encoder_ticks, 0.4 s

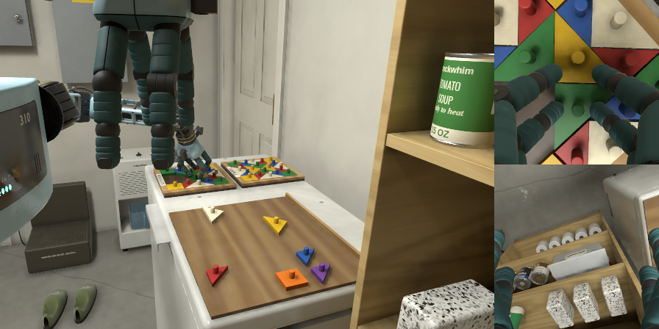R joints -17 137 46 90 136 -106 -57, 406 -266 399, 0 0 -100, 0 100 0, 112, tips 19 -66 131, 19 66 131, -19 66 131, -19 -66 131. L joints 114 111 -121 110 -124 76 -18, 349 603 43, 17 38 -91, 91 -41 0, 23, tips 19 20 131, 19 -19 131, -19 -19 131, -19 20 131. Torso joints 681. Base. Camera 474 -575 473, 4 95 -32, 100 -3 2
1851,3608,2574,3068,3600,847,1400,112,19,-66,131,19,66,131,-19,66,131,-19,-66,131,3340,3313,676,3304,633,2913,1839,23,19,20,131,19,-19,131,-19,-19,131,-19,20,131,681,0,0,2048

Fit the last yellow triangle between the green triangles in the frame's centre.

1851,3607,2574,3069,3600,848,1401,112,19,-66,131,19,66,131,-19,66,131,-19,-66,131,3369,3318,691,3314,640,2955,1823,23,19,20,131,19,-19,131,-19,-20,131,-19,19,131,682,0,0,2048
